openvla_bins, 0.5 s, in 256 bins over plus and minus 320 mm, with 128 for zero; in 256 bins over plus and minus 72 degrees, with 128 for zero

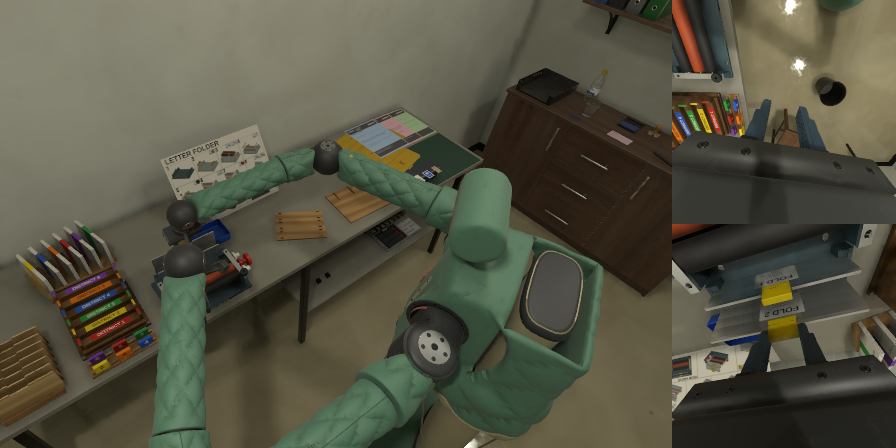R -521 61 1400, -31 42 85, -77 42 -49, 39. L -347 230 1049, -8 69 72, 47 66 -58, 36. Base. Camera 2052, 9 -68 -72

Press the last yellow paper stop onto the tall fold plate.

128 130 131 128 128 128 67 128 128 128 128 128 128 84 128 128 128
